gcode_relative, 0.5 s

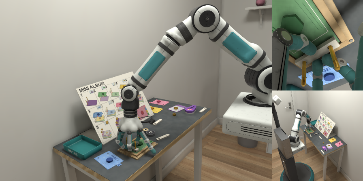R 507 363 822, -2 13 -99, 8 99 13, 15, tips 0 -17 133, 100 -33 140, 9 12 132, -9 12 132, -99 -32 140. Base. Camera -28 1002 1339, 58 -76 -29, -81 -58 -7

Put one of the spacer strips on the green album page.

G91 G1 X-0.6 Y-0.1 Z7.1 A0.0 B0.0 C0.0 S18.0
M100 (thumb) 0.0 -6.8 3.3
M100 (middle) 1.0 6.2 3.2
M100 (ring) -0.4 5.1 2.6
